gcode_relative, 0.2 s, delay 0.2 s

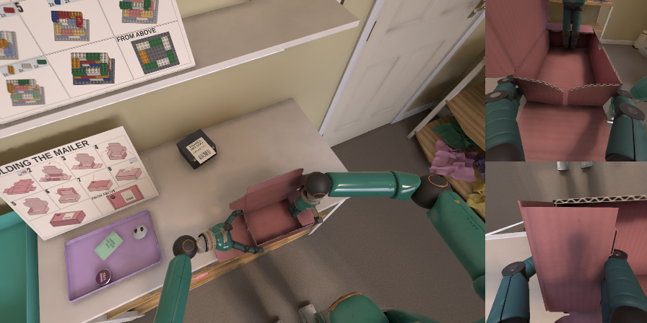R 461 -105 22, 0 -1 -100, 4 100 -1, 19, tips 0 -21 144, 12 15 143, -12 15 144. L 473 97 41, -2 -90 -44, -100 2 0, 126, tips 0 78 144, 12 -78 145, -12 -76 146. Base. Camera 285 199 891, 45 -19 -87, -41 -91 -1

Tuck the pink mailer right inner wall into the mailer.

T1 G91 G1 X0.0 Y0.0 Z0.0 A0.0 B0.0 C0.0 S1.6
T1 M100 (thumb) 0.0 1.5 -0.2
T1 M100 (index) 0.0 -1.1 0.1
T1 M100 (middle) 0.0 -1.5 -0.5
